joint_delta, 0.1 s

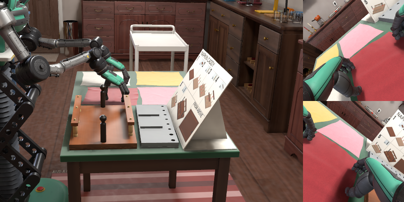R joints 28 7 -56 84 -5 -74 62, 447 40 789, -3 4 -100, 100 -7 -3, 56, tips 15 10 125, 21 80 125, 4 81 126, -12 81 121, -27 84 109. L joints 5 26 -13 98 22 -59 12, 461 241 788, -3 -4 -100, -100 8 3, 57, tips 15 -10 124, 21 -82 125, 4 -82 125, -13 -81 121, -28 -84 109. Torso joints 324. Base. Camera 385 -1682 1406, 12 93 -34, 99 -12 3

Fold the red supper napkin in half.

R496502499508497495502496t500503500i500498500m500498500r500498500l500498500 L494502502507500499502494t500497500i500503500m500503500r500502500l500502500
